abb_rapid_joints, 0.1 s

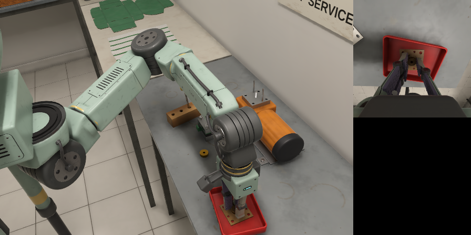R joints -36 103 83 123 -104 -89 -89, 582 -180 25, 1 0 -100, 2 -100 0, 20. Torso joints 617. Base. Camera 375 -552 665, 19 74 -64, 93 -34 -11
MoveAbsJ [-36.1,103.1,83.2,122.7,-104.3,-88.7,-88.6], vmax, fine, tool0;
g_MoveTo 19.5;
Set_torso [617.0];
Set_base [0.0,0.0,0.0];

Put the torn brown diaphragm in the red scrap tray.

g_MoveTo 35.7;
Set_base [0.1,0.0,0.0];
